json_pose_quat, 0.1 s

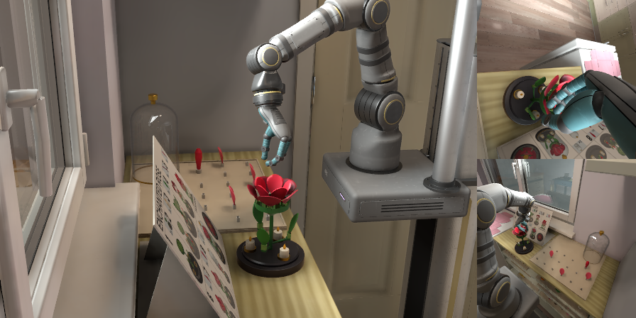R 390 224 216, 30 -13 -94, -50 83 -27, 11, tips 13 28 105, 18 51 106, 3 51 105. Base. Camera 626 1455 711, -13 -92 -37, -99 13 1
{"arm": {"position": [0.390, 0.224, 0.216], "rotation": [0.128, -0.276, 0.947, -0.106], "gripper": 0.011, "thumb": [0.013, 0.028, 0.105], "index": [0.018, 0.051, 0.106], "middle": [0.003, 0.051, 0.105]}, "base": [0.000, 0.000, 0.000]}

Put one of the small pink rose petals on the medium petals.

{"arm": {"position": [0.407, 0.198, 0.215], "rotation": [0.115, -0.098, 0.980, -0.127], "gripper": 0.010, "thumb": [0.013, 0.027, 0.105], "index": [0.018, 0.050, 0.106], "middle": [0.003, 0.051, 0.106]}}
